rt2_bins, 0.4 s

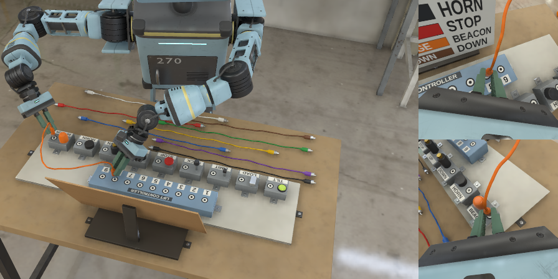R 377 -461 85, 47 46 -76, 70 -72 0, 13. L 568 -214 87, 42 -51 -75, -77 -63 0, 13. Base. Camera 1569 14 1234, -71 5 -71, 3 100 4

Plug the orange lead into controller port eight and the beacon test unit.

0 127 127 117 128 128 128 255 128 128 117 128 128 128 255 128 128 128
